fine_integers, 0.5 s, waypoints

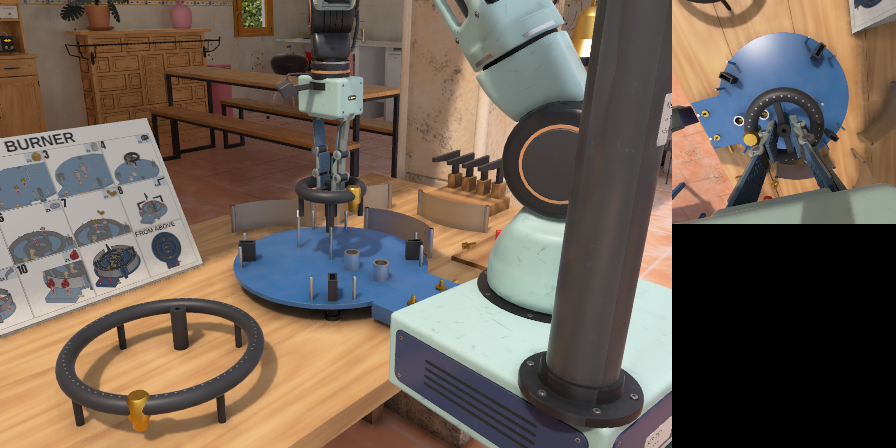R 511 -85 179, 0 0 -100, 99 14 0, 21. Base. Camera -263 520 462, 73 -59 -34, -62 -78 0
51140,-8543,17862,20538,23698,-16,2147,0,0,0

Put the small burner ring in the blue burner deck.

51156,-8563,16441,20548,23691,-12,0,6,-17,0
